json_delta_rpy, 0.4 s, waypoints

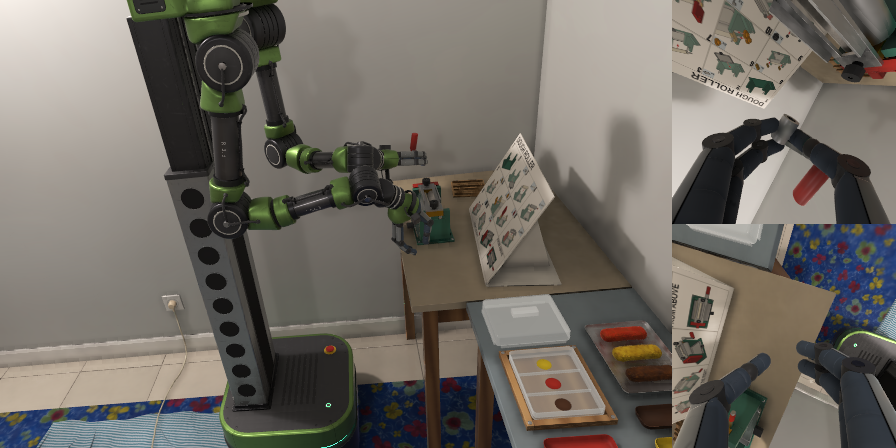R 480 -186 926, 27 -2 -96, -88 -40 -24, 28, tips 0 -24 146, 12 22 147, -12 22 147. L 531 104 1043, 93 31 -21, -37 86 -36, 7, tips 0 14 144, 12 -13 146, -12 -6 146. Base. Camera 362 -1308 1659, -7 86 -50, 99 1 -12

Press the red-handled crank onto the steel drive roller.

{"right": {"thumb": {"thumb_x": 0.0, "thumb_y": 0.2, "thumb_z": -0.1}, "index": {"index_x": 0.0, "index_y": 0.1, "index_z": -0.1}, "middle": {"middle_x": 0.0, "middle_y": 0.1, "middle_z": -0.1}}, "left": {"position": {"x": -0.2, "y": -62.7, "z": -9.9}, "rotation": {"roll": 30.0, "pitch": 17.8, "yaw": -14.7}, "grip": 0.00, "thumb": {"thumb_x": 0.0, "thumb_y": -20.6, "thumb_z": -9.7}, "index": {"index_x": 0.0, "index_y": 21.0, "index_z": -9.9}, "middle": {"middle_x": 0.0, "middle_y": 13.9, "middle_z": -7.0}}, "base": {"forward": 0.0, "left": -0.1, "turn_left": 0.0}}
